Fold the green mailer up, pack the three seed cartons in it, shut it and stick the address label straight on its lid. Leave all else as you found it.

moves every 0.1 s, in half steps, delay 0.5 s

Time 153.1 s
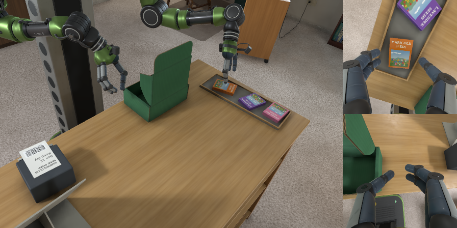C543 R462654443537573443432480429023t500479645i512519646m488520646e347622485 L573666494519598492460500409082t500550645i512451647m488451647e490628544

L490586501
L493580501
L496560501
L496542501
L499524501
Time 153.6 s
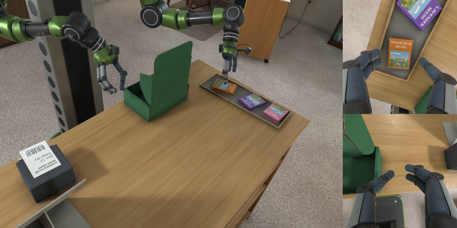C543 R462654443537573443432480429023t500479645i512519646m488520646e347622485 L573668493519598492459500409082t500550645i512451647m488451647e490628544

L499512501
hold
hold
hold
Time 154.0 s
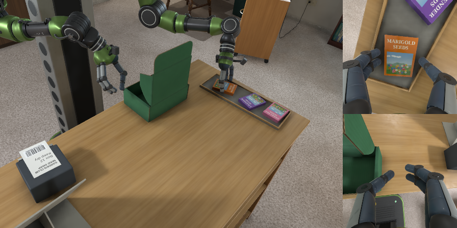C543 R462654443537573443432480429023t500479645i512519646m488520646e347622485 L572681494519598492459500409082t500550645i512451647m488451647e488629545

L499502501t500491500i500508500m500509501
L499500501t500487500i500512500m500513501
Lt500488500i500512500
L497500500t500495500i500505500m500512500
